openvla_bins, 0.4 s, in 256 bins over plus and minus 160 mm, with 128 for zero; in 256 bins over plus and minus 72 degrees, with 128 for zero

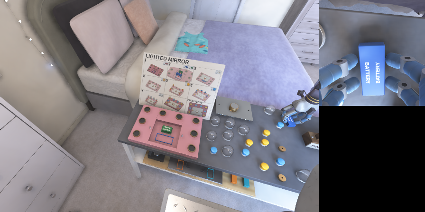R 714 69 793, 0 64 76, 99 13 -11, 36, tips 19 -26 146, 18 26 146, -18 26 146, -18 -26 146. Base. Camera 672, 0 -64 -76

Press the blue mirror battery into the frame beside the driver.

128 124 124 128 128 128 59 128 129 127 128 126 127 128 125 127 128 133 127 128 128 128
